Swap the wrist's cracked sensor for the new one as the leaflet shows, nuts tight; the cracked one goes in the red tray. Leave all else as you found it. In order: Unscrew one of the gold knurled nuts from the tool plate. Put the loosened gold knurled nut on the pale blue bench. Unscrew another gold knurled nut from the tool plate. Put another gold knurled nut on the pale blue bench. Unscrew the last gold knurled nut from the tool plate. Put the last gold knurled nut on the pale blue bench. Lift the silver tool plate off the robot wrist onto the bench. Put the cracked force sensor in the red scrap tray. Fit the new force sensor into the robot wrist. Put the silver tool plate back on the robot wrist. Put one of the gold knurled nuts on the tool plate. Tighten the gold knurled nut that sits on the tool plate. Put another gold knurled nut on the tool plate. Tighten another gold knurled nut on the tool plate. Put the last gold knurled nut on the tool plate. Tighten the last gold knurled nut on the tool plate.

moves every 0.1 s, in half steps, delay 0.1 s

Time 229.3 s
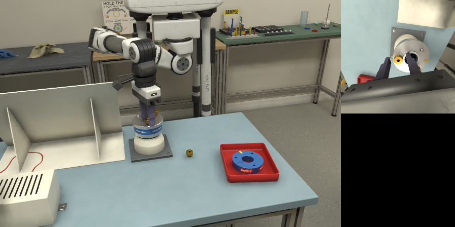C526 R479610465500600500451500587042e434562542

R513458499500490500500
R528458496500478500500
R557474492500456500500
R581490486500434500500
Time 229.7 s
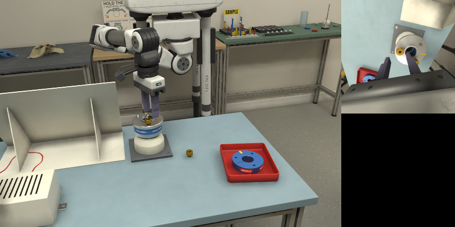C526 R485603464500600500437500577042e437559538

R595504484500420500500e533524433
R596512486500414500500
R583528489500410500500
R569546489500406500500
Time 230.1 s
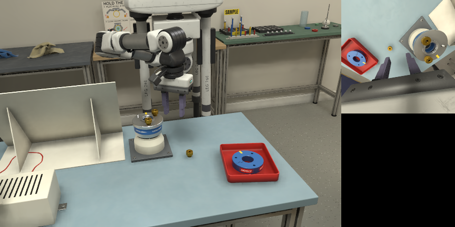C526 R504606460499600500403499526042e444565524

R547568491501404497500
R528584496501406497500
R512592500499414498500
R504590500500422500500
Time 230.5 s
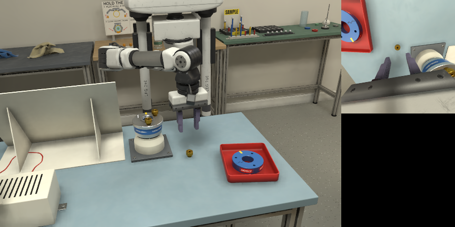C526 R511622459500600500408500460042e445577518

R500576500500436500500
R500556500499452498500
R498530501499474498500
R498510501
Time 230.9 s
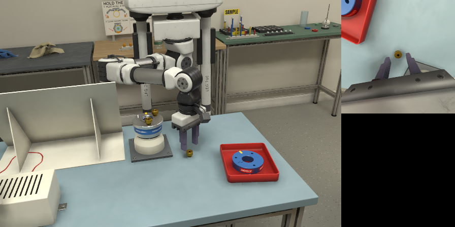C526 R511634459500600500429500430042e443585517

hold
hold
R500514500
R501528502
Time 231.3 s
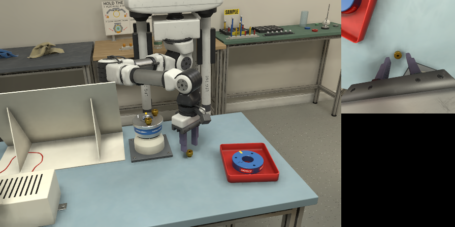C526 R511636459500600500429500430042e443585517

R501534502
R500530500
R498518501
hold
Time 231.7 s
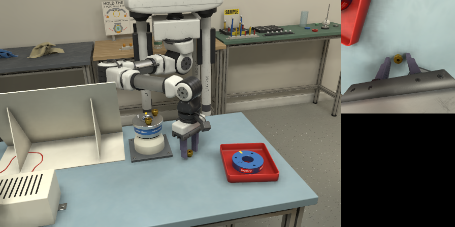C526 R511642459500600500429500430042e443588517

R500500500
R502500499500500500467
hold
hold
hold
